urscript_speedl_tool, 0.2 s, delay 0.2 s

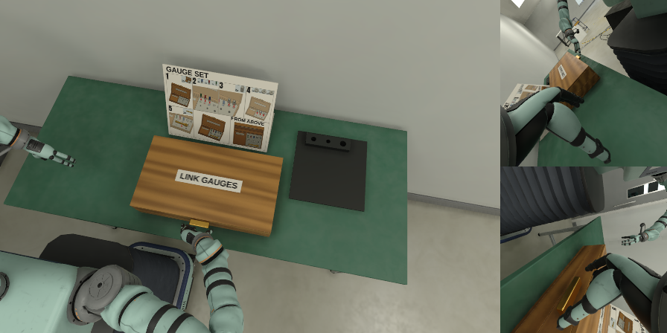R -185 1004 162, 11 85 52, -98 0 20, 61, tips 12 -11 103, 12 88 104, 5 37 60. L -658 924 378, 0 100 0, -98 0 20, 81, tips 13 11 103, 18 -88 105, 3 -90 105. Base. Camera 1107, 0 93 36, 100 0 0

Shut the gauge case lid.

speedl(in_tool([-0.029, -0.102, -0.128, 0.00, 0.00, 0.00]), a=5) # right
rq_move(61) # right
set_thumb([0.000, 0.000, 0.000]) # right
set_index([0.000, 0.000, 0.000]) # right
set_middle([0.000, 0.000, 0.000]) # right
speedl(in_tool([0.000, 0.000, 0.000, 0.00, 0.00, 0.00]), a=5) # left
rq_move(0) # left
set_thumb([0.000, 0.000, 0.000]) # left
set_index([0.000, 0.000, 0.000]) # left
set_middle([0.000, 0.000, 0.000]) # left
set_base([0.000, 0.000, 0.00])
